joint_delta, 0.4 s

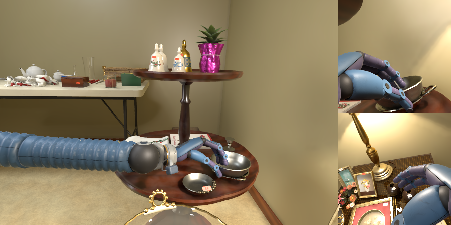R joints 46 23 -31 136 32 -87 95, 609 23 258, 11 82 -57, 96 -23 -15, 116, tips 15 -27 139, 23 111 142, 6 111 142, -11 111 137. L joints 7 55 1 98 -27 -22 109, 772 692 41, 80 -3 -59, -52 -52 -68, 23, tips 15 -22 144, 23 -60 142, 6 -60 142, -10 -61 137. Torso joints 169. Camera 596 189 344, 4 97 -25, 100 -3 1

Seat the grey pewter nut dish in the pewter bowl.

L486525502525514478510499t500499500i500500500m500500500r500499500
